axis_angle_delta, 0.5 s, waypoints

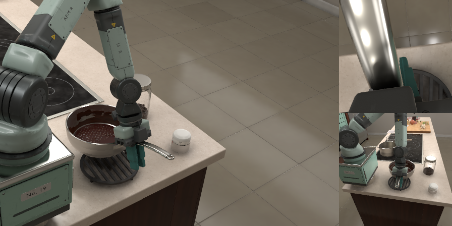R 327 -100 79, -1 -39 -92, -100 -5 3, 14. Camera -396 -899 1003, 59 58 -56, 75 -65 13

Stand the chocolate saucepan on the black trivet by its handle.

position: -0.6 -6.6 -0.5; rotation: 0.98 0.06 0.18 2.7; gripper: 0.0
